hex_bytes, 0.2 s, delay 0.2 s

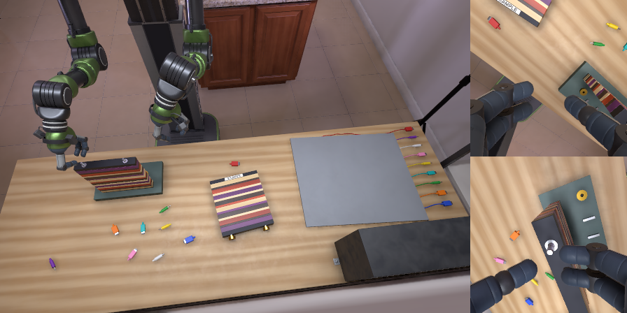R -526 774 403, -2 99 -11, 15 12 98, 20, tips 0 -19 129, 12 18 131, -12 18 131. L -202 715 467, 0 100 0, -75 0 -66, 31, tips 0 25 145, 12 -24 147, -12 -23 146. Base. Camera 1923, 0 88 47, 100 0 0

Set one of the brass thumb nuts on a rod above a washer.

8017FB7F9800800800D6A800800800800800800800800800800800800800800800C11800800800800800800800800800800800800
